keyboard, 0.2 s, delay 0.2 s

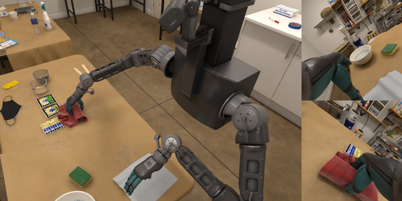R -436 991 1005, 1 100 0, -83 1 -55, 43, tips 15 16 125, 21 74 126, 4 74 126, -12 74 122. L -21 857 463, -21 97 -15, 78 26 57, 96, tips 15 12 123, 21 -106 124, 4 -106 125, -13 -107 122. Base. Camera 1019, 2 66 75, 100 -4 0

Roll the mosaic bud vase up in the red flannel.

R> d5 r19 w3 x16 thumb 1 4 -1 index 0 -3 0 middle 0 -1 0 ring 0 -1 -1
